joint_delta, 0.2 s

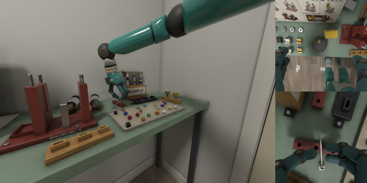R joints 121 57 -100 82 90 -80 -150, 618 -242 815, 10 -27 -96, -94 -35 0, 14, tips 0 -16 129, 12 15 131, -12 15 130. L joints 151 73 -97 89 -60 100 -43, 509 225 1079, 0 0 -100, 0 -100 0, 126, tips 0 75 145, 12 -74 147, -12 -74 147. Torso joints 366. Base. Head -34 10. Camera 170 -52 944, 81 -55 -18, -56 -83 0

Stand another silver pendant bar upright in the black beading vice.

R490495499492495506501501i500500500m500501500
